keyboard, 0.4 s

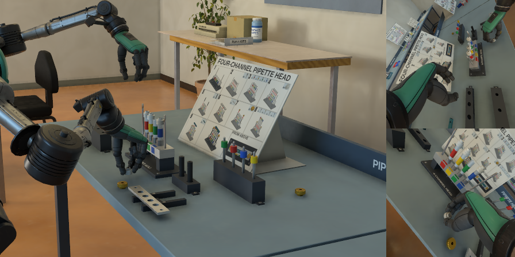R -170 516 1620, 0 100 0, 70 0 72, 14, tips 15 30 125, 24 59 125, 6 60 126, -9 41 61, -21 40 55. L -188 327 1957, 0 100 0, -82 0 57, 33, tips 15 -23 125, 23 -71 125, 6 -71 126, -10 -40 66, -21 -39 60. Base. Camera 548, 0 24 97, 100 0 0

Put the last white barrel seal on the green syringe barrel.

R> r55 w1 x14
